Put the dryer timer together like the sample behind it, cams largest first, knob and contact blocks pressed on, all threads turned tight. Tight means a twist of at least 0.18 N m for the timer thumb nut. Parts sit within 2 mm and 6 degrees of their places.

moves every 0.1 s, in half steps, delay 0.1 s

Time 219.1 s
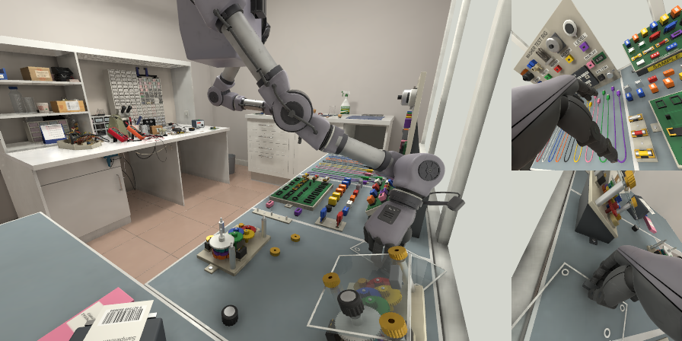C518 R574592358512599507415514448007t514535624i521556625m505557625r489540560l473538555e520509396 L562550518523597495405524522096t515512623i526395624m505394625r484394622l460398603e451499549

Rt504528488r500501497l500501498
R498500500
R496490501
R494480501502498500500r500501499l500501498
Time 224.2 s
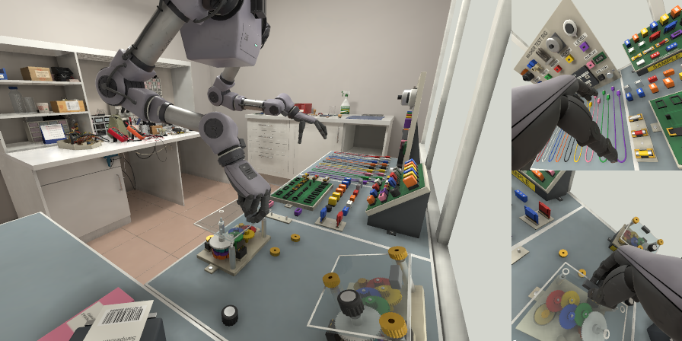C518 R495570375490599508584513448006t515535624i521557625m505557625r488543556l472540550e407493412 L562550518523597495405524522096t515512623i526395624m505394625r484394622l460398603e451499549

R500508500
R500510500
R500510500
R500510500
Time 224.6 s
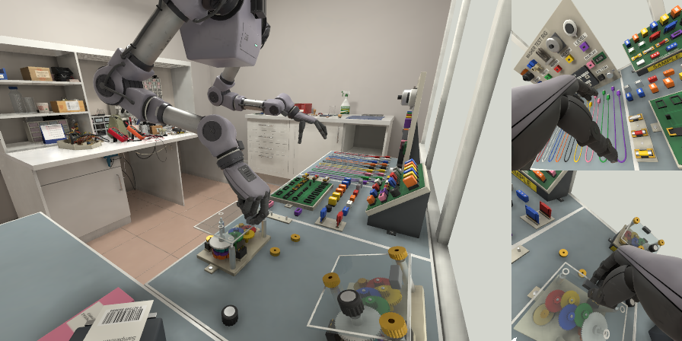C518 R494572375491599507585512449006t515535624i521557625m505557625r488543556l472540550e407493411 L562550518523597495405524522096t515512623i526395624m505394625r484394622l460398603e451499549

R500512500
R500512500
R502510500
R500510500
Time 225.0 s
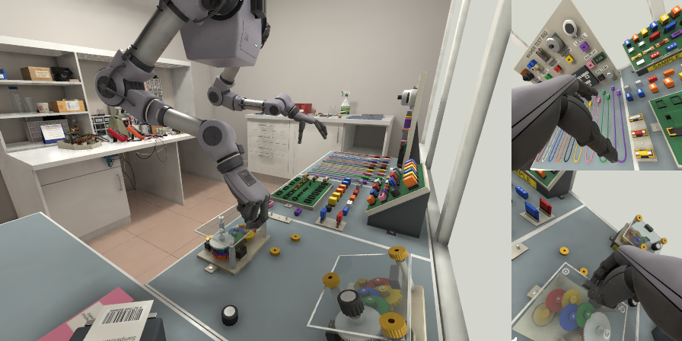C518 R494574375491599507585512449006t516535624i521557625m505557625r488543556l472540550e407494411 L562550518523597495405524522096t515512623i526395624m505394625r484394622l460398603e451499549

R500510500
R500506500
Rt503526489
hold
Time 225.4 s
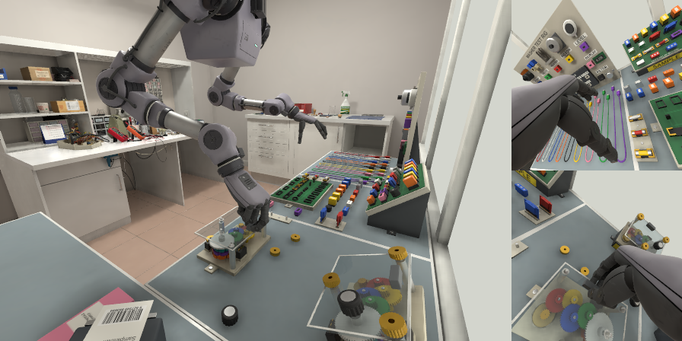C518 R495576375491599507585512449006t516536624i521557625m505557625r488543556l472540550e408495411 L562550518523597495405524522096t515512623i526395624m505394625r484394622l460398603e451499549

hold
hold
Rt502520493i499489496m500491496
Rt501507498i500496499m500497499
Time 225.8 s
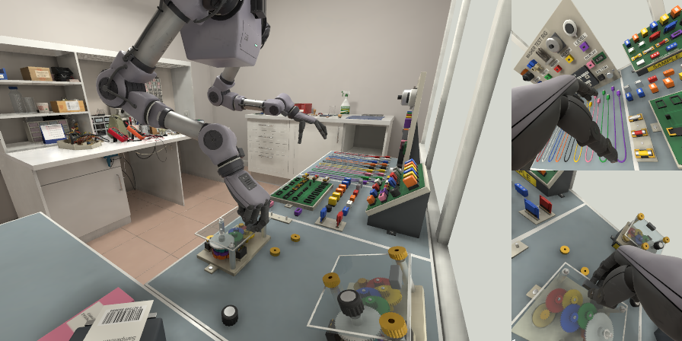C518 R495576375491599507585512449006t515535624i521557625m505557625r488543556l472540550e408495411 L562550518523597495405524522096t515512623i526395624m505394625r484394622l460398603e451499549

Rt500499500i500501500m500501500
hold
Ri500501500
Rt500500499i500501500m500501500
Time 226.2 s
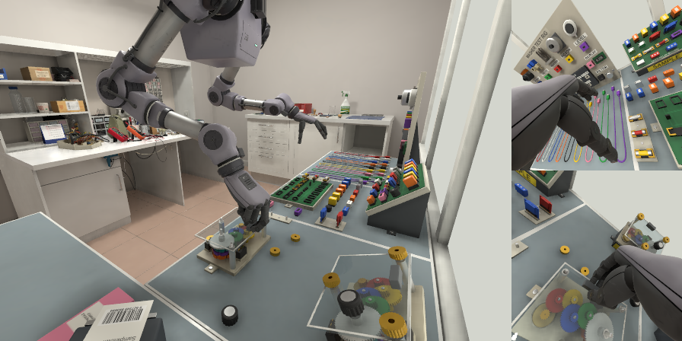C518 R495576375491599507585512449011t515533624i521558625m505558625r488543556l472540550e408495411 L562550518523597495405524522096t515512623i526395624m505394625r484394622l460398603e451499549

Rt500498500i500503500m500503500
Rt500496500i501506500m500506500r500499503l500499503
Ri500505500m500505500r500498506l500499504
Rt500498500i500503500m500503500r500497507l500499504
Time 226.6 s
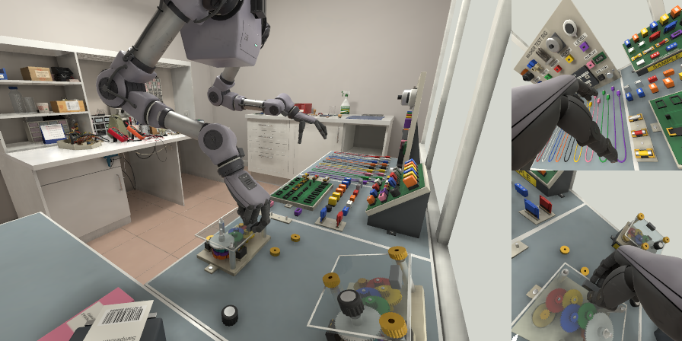C518 R495576375491599507585512449019t515530624i522564625m505563625r488542558l472539553e408495411 L562550518523597495405524522096t515512623i526395624m505394625r484394622l460398603e451499549

Rr500498506l500499505
Rr500500504l500499504
Rr500500503l500499504
hold
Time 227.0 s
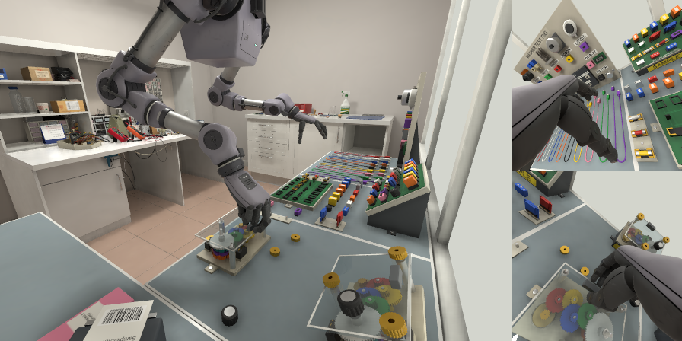C518 R495576375491599507585512449020t515529624i522564625m505564625r489540565l473538558e408495411 L562550518523597495405524522096t515512623i526395624m505394625r484394622l460398603e451499549

hold
R498478500
R498458500
R500454500
R502460500
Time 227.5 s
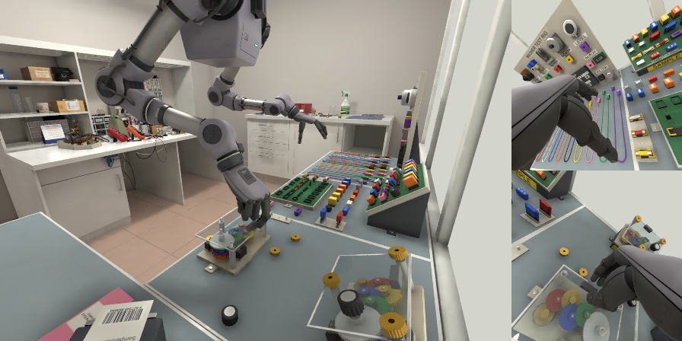C518 R494570375491599507585512449020t515529624i522564625m505564625r489540566l473538559e406493411 L562550518523597495405524522096t515512623i526395624m505394625r484394622l460398603e451499549

R500476500
hold
hold
hold
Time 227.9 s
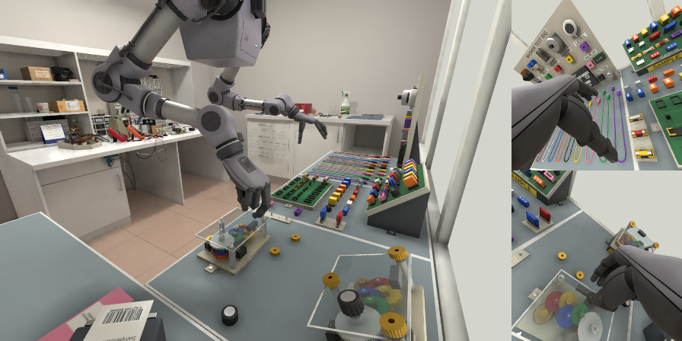C518 R494566375491599507585512449020t515529624i522564625m505564625r489540566l473538559e405492411 L562550518523597495405524522096t515512623i526395624m505394625r484394622l460398603e451499549

hold
B499501500
B493503500
B483506500
B470510500
B458514500
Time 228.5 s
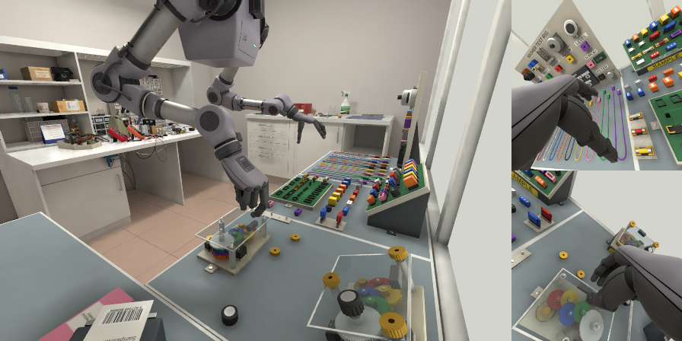C518 R491566378491599507585512449020t515529624i522564625m505564625r489540566l473538559e399492415 L559550521523597495405524522096t515512623i526395624m505394625r484394622l460398603e445499553

B449518501
B444519501
B441520500
B441520500
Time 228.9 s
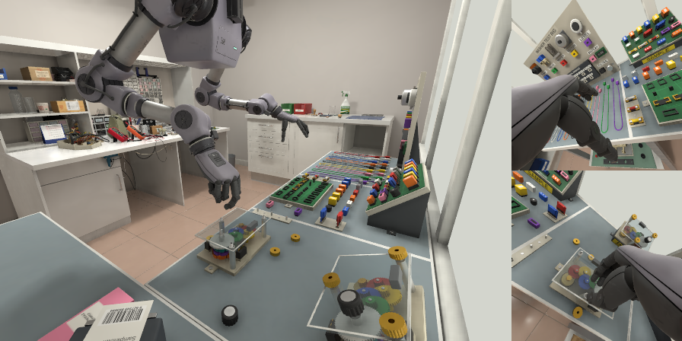C518 R470566391491599507585512449020t515529624i522564625m505564625r489540566l473538559e378492428 L538550534523597495405524521096t515512623i526395624m505394625r484394622l460398603e424499566

B444520501
B450517501
B460514500
B469510500
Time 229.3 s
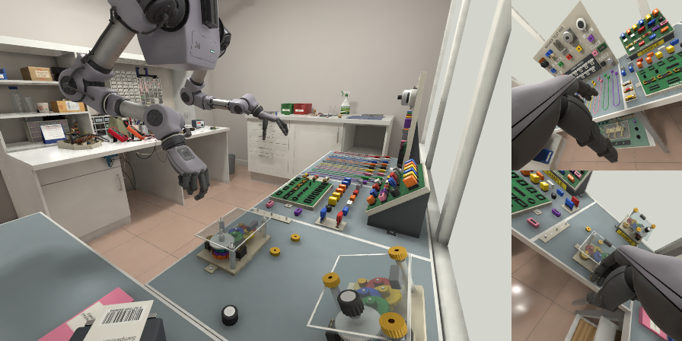C518 R451566403490599508585512449020t515529624i522564625m505564625r489540566l473538559e362492438 L518550546523597495405524521096t515512623i526395624m505394625r484394622l460398603e407499576

B481506500
hold
hold
hold
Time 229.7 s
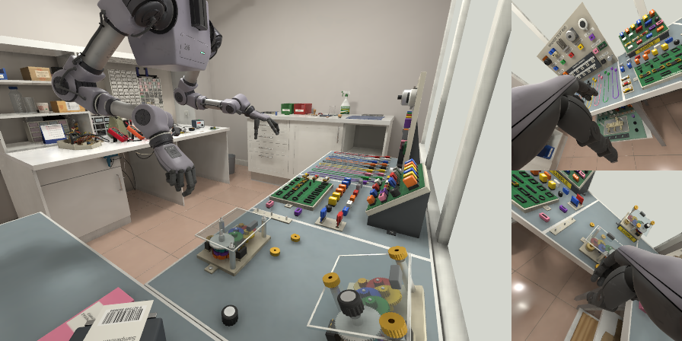C518 R442566407491599507585512449020t515529624i522564625m505564625r489540566l473538559e354492443 L510550551523597495405524521096t515512623i526395624m505394625r484394622l460398603e399499581

hold
hold
hold
R519500489500490498500t500499500i500501500m500501500
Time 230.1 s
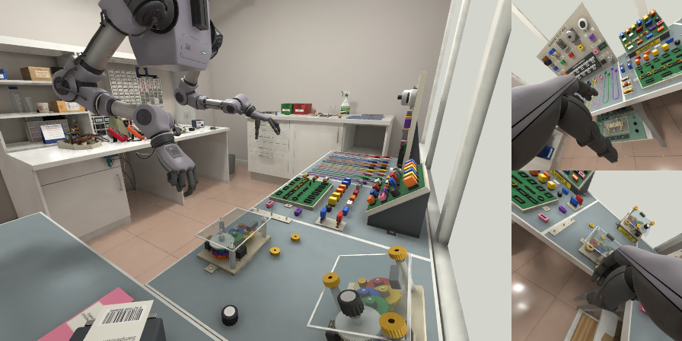C518 R443566407491599507585512449020t515529624i522564625m505564625r489540566l473538559e354492443 L511550550523597495405524521096t515512623i526395624m505394625r484394622l460398603e399499581

R540502479500480498500t500496500i500505500m500505500
R560504468500472498500t500495500
R574504464499466496500
R578504462499464496500
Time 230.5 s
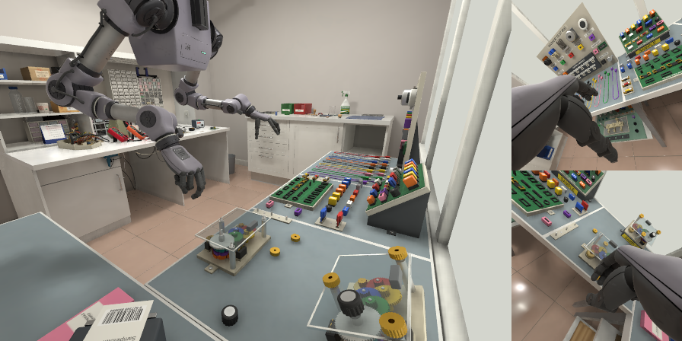C518 R453567402491599506593510464028t515526624i522568625m505568625r489540566l473538559e360499425 L511550550523597495405524521096t515512623i526395624m505394625r484394622l460398603e399499581

R577504460499464496500
R577502460499462494500
R577504460499462494500
R575504460499464496500
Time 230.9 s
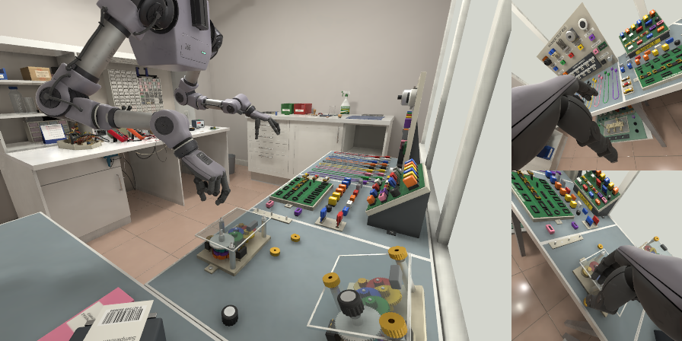C518 R468567394493600503599507488030t515525624i522569625m505569625r489540566l473538559e369503409 L511550550523597495405524521096t515512623i526395624m505394625r484394622l460398603e399499581

R576504462499464496500
R579504459499462496500
R579504459499462496500
R578504462499464494500
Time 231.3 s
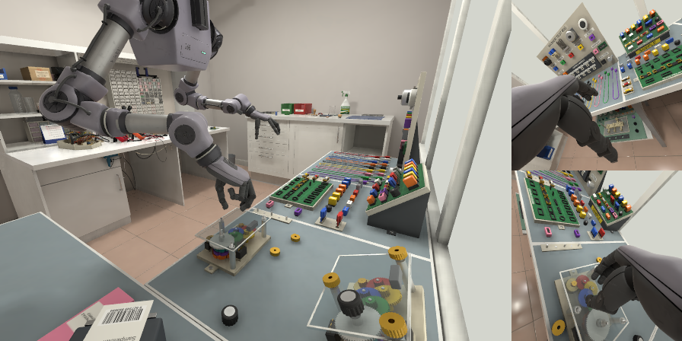C518 R487569384495600501598504519030t515525624i522569625m505569625r489540566l473538559e389508392 L511550550524597495405524521096t515512623i526395624m505394625r484394622l460398603e399499581

R576504462499464494500
R572504462499464496500
R566506465499468496500
R547510476499476496500
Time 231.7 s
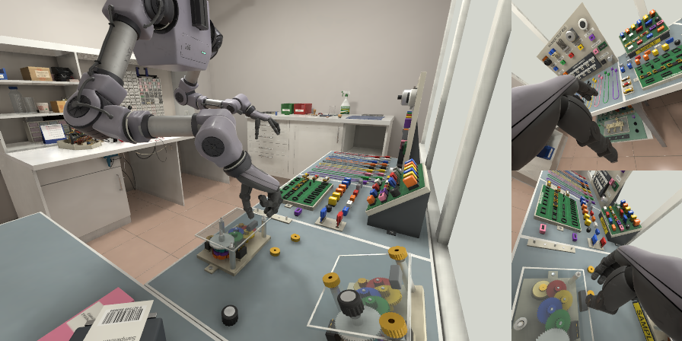C518 R501569377498600500591502542030t515525624i522569625m505569625r489540566l473538559e404511388 L511550550524597495405524521096t515512623i526395624m505394625r484394622l460398603e399499581

R526516486500484498500
R513530492500492500500
R509544495
R506550499
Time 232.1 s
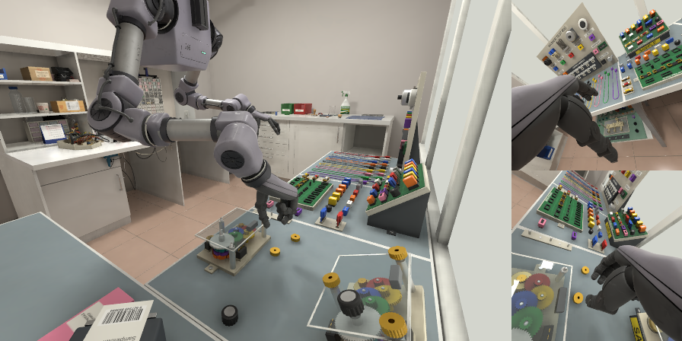C518 R509573373500600500584500554030t515525624i522569625m505569625r489540566l473538559e416512388 L511550550523597495405524521096t515512623i526395624m505394625r484394622l460398603e399499581

R500546500
R500526500
R500508500
hold
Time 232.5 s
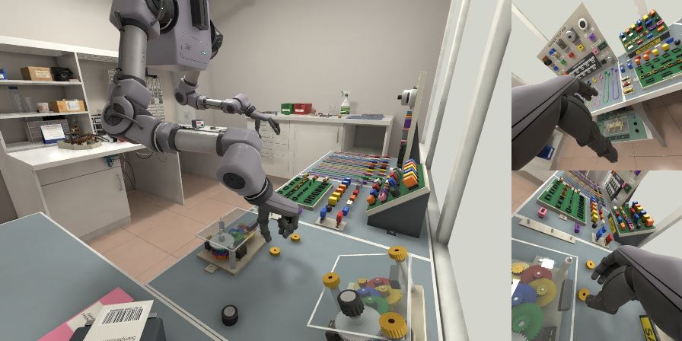C518 R510582373500600500585500553030t515525624i522569625m505569625r489540566l473538559e420514391 L511550550523597495405524521096t515512623i526395624m505394625r484394622l460398603e399499581

hold
hold
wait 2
R498518500
R496536499
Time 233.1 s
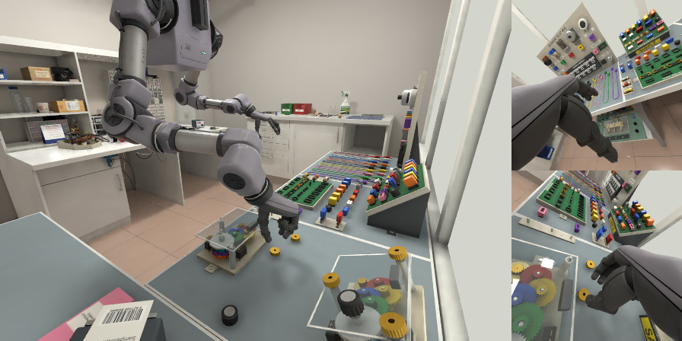C518 R510582373500600500585500553030t515525624i522569625m505569625r489540566l473538559e420514391 L511550550523597495405524521096t515512623i526395624m505394625r484394622l460398603e399499581

R496538501
R498532498
R500528498
R500524500
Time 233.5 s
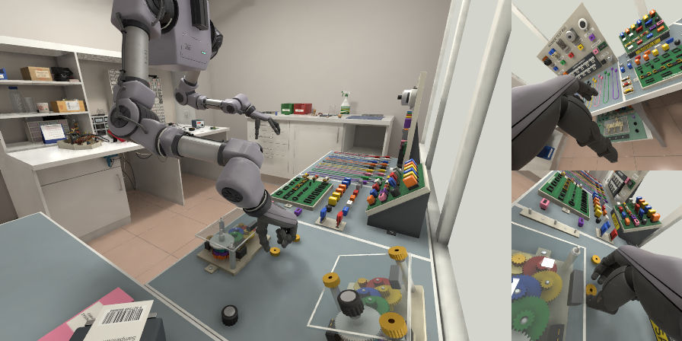C518 R509591372500600500585500553030t515525624i522569625m505569625r489540566l473538559e424515394 L511550550523597495405524521096t515512623i526395624m505394625r484394622l460398603e399499581

R500514502
hold
hold
Rt500502500i500498500m500498500
Rt500505500i500495500m500495500
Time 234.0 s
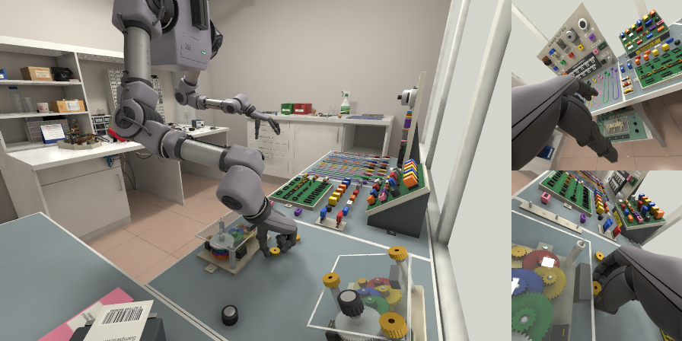C518 R509593373500600500585500553029t515525624i522569625m505569625r489540566l473538559e424516394 L511550550523597495405524521096t515512623i526395624m505394625r484394622l460398603e399499581

Rm500495500
Rt500504500i500495500m500495500
Rt500499500i500495500m500495500
Ri500495500m500500499
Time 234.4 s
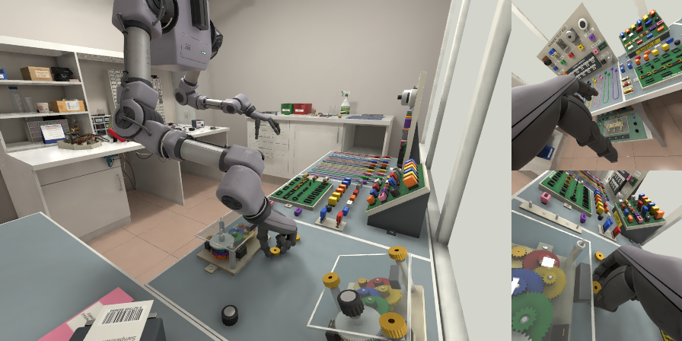C518 R509593373500600500585500553021t515528624i522563626m505564626r489540566l473538559e424516394 L511550550523597495405524521096t515512623i526395624m505394625r484394622l460398603e399499581

Rt500504499i500499499m500498499
Rt501514497i500497499m500496498r500501498l500500499
Rt502518496i500496498m500493498r500500497l500500497
Rt501513497m500494498
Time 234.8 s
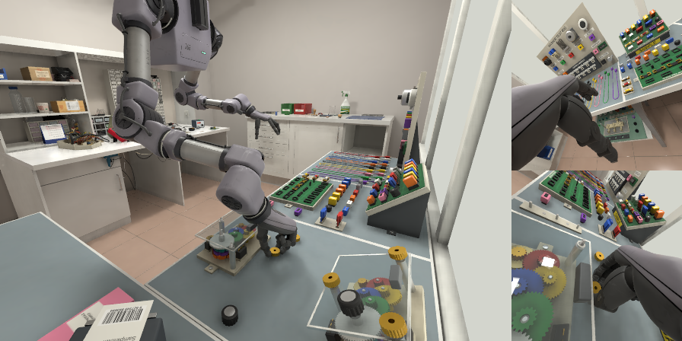C518 R509593373500600500585500553019t515530624i522563625m505564625r489540564l473538558e424516394 L511550550523597495405524521096t515512623i526395624m505394625r484394622l460398603e399499581

Rt501513496i499493498m500492497r500500497
Rr500500497l500500498
Rl500500498
Rr500500497l500500498
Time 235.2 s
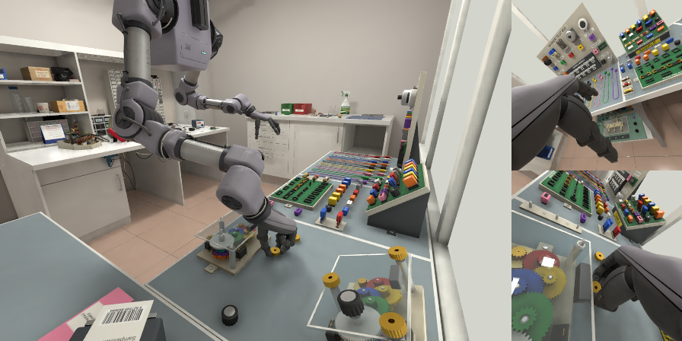C518 R509593373500600500585500553018t515530624i522563625m505563625r489540560l473538555e424516394 L511550550523597495405524521096t515512623i526395624m505394625r484394622l460398603e399499581

Rl500501498
R500498500
R500484500r500501498l500501498
R498468496
R489452491
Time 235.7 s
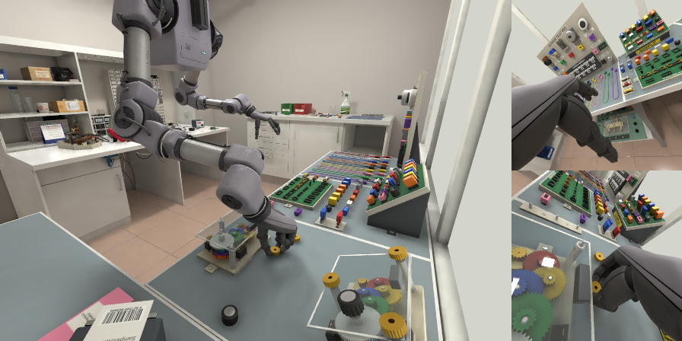C518 R509591373500600500585500553018t515530624i522563625m505563625r488541558l473539553e422515393 L511550550523597495405524521096t515512623i526395624m505394625r484394622l460398603e399499581

R476444487500502500500t502514496r500501499l500501499
R463438479500504500500
R454438472502504500500t502516495i499492497m500491496r500501499l500501499
R450444470502504500500t502518494i499491497m500490496r500501499
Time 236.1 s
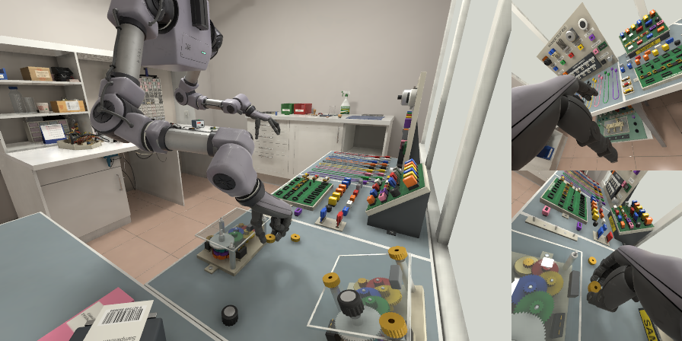C518 R503579369500600499586500552018t515530624i522563625m505563625r488542557l472540551e410509384 L511550550523597495405524521096t515512623i526395624m505394625r484394622l460398603e399499581

R448454470500504500500
R446474471500504500500
R443490467502506500500
R450500470502506500500
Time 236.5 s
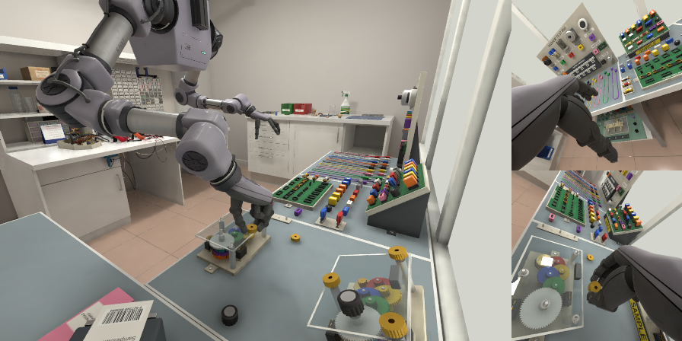C518 R491570363500600500587500549018t515530624i522562625m505563625r488543556l472540551e397496372 L511550550523597495405524521096t515512623i526395624m505394625r484394622l460398603e399499581

R458504475500504500500
R476510485
R487516494
R496512499
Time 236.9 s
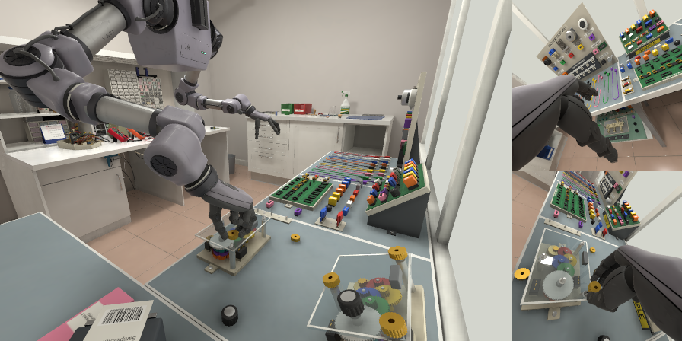C518 R484571358500600500588500547018t515530624i522562625m505563625r488543556l472540551e393490368 L511550550523597495405524521096t515512623i526395624m505394625r484394622l460398603e399499581

hold
hold
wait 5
R498502500
R498506502
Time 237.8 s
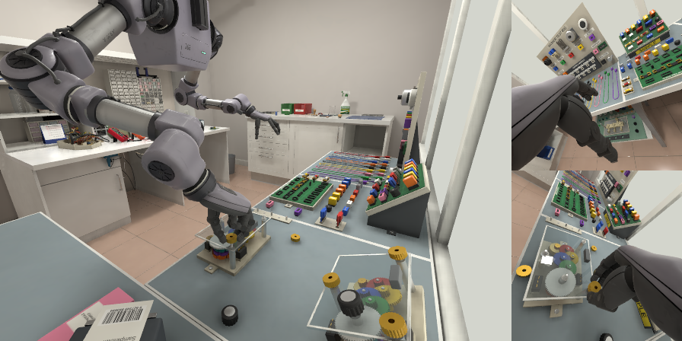C518 R483573358500600500588500547018t515530624i522562625m505563625r488543556l472540551e393491369 L511550550523597495405524521096t515512623i526395624m505394625r484394622l460398603e399499581

R500508502
R500508500
R500508500
R500510500
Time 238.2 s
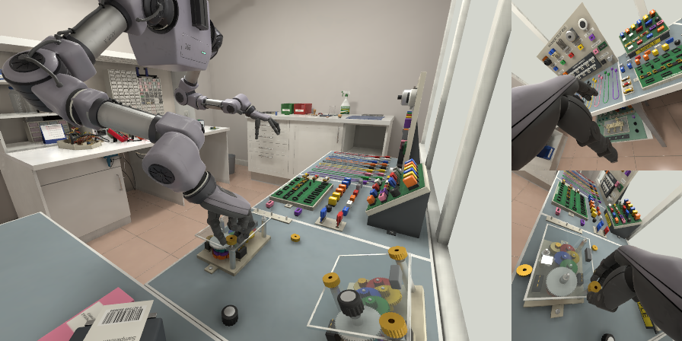C518 R483575358500600500588500547018t515530624i522562625m505563625r488543556l472540551e394493370 L511550550523597495405524521096t515512623i526395624m505394625r484394622l460398603e399499581

hold
hold
R500500500
hold
hold
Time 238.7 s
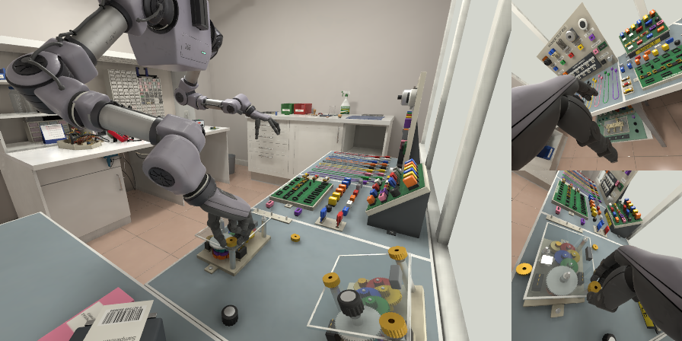C518 R483575358500600500588500547018t515530624i522562625m505563625r488543556l472540551e394493371 L511550550523597495405524521096t515512623i526395624m505394625r484394622l460398603e399499581

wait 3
R500500500500512500500
R500498500500524500500t501518494m500490495
R500498502500532500500
R500500500500540500500
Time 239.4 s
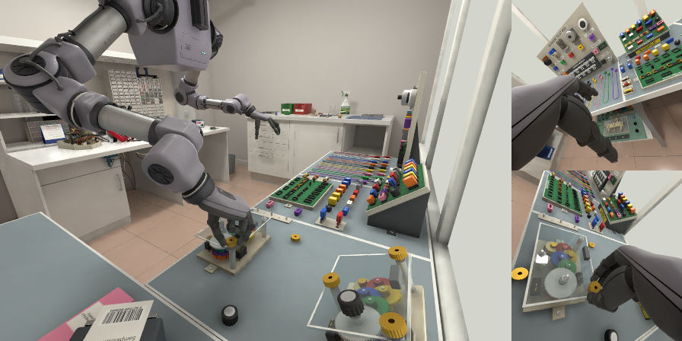C518 R483575358500600500594500533018t514530624i522562625m505563625r488543556l472540551e391494372 L511550550523597495405524521096t515512623i526395624m505394625r484394622l460398603e399499581

R500500500500558500500
R502500500500576500500
R502500500500590500500
R502500500498594500500
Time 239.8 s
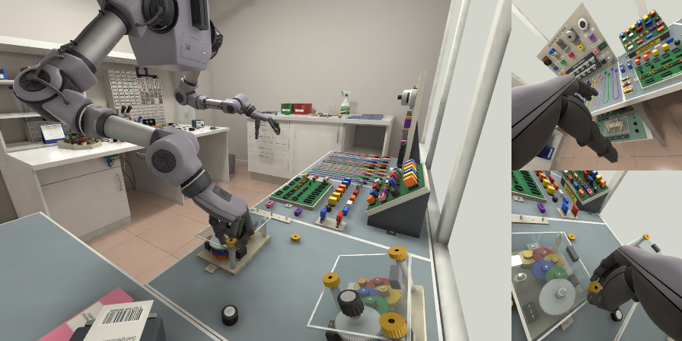C518 R483575358500600501598500481018t514530624i522562625m505563624r488543556l472540551e386501384 L511550550523597495405524521096t515512623i526395624m505394625r484394622l460398603e399499581

R502500500498602500500
R502500500498604500500
R502500500498608500500
R502500498498606500500
